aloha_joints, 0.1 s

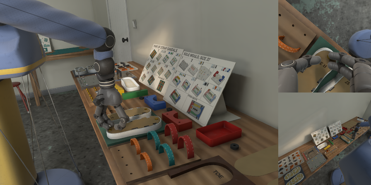R joints 100 71 -124 114 -67 -7 -11, 585 -515 37, 0 0 -100, -78 62 0, 19, tips 0 -21 159, 15 20 160, -15 20 160. Torso joints 773. Base. Camera 672 -1405 474, 3 95 -32, 99 -7 -9
[1.748, 1.240, -2.163, 1.989, -1.161, -0.123, -0.194, 0.12, 0.000, -0.021, 0.159, 0.015, 0.020, 0.160, -0.015, 0.020, 0.160, 0.773, 0.000, 0.000, 0.000]

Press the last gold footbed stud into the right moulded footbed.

[1.749, 1.239, -2.162, 1.988, -1.168, -0.112, -0.193, 0.12, 0.000, -0.022, 0.159, 0.015, 0.020, 0.161, -0.015, 0.019, 0.160, 0.773, 0.000, 0.000, 0.000]
